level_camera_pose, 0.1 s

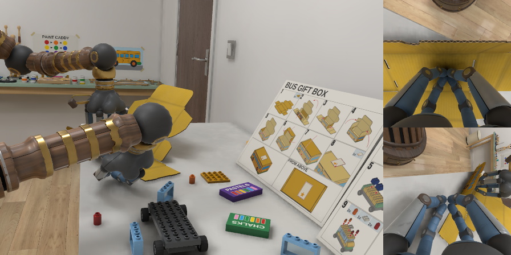R -187 335 907, -42 60 68, 62 -36 70, 10, tips 0 -15 179, 15 0 179, 0 15 178, -15 0 178. L -263 350 1187, 3 100 1, -100 3 10, 6, tips 0 12 178, 12 0 178, 0 -13 179, -13 0 179. Base. Camera 371, 1 23 97, 100 -6 0
R453584477458560568562464570010t500500500i500500500m500500500r500500500 L434587547503600501400503510006t500500500i500500500m500500500r500500500 B500500500

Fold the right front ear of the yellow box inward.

R451584481458560568562464570010i500500499 L434590547503600502401503510006t500501501i501500500m500501500r501500500
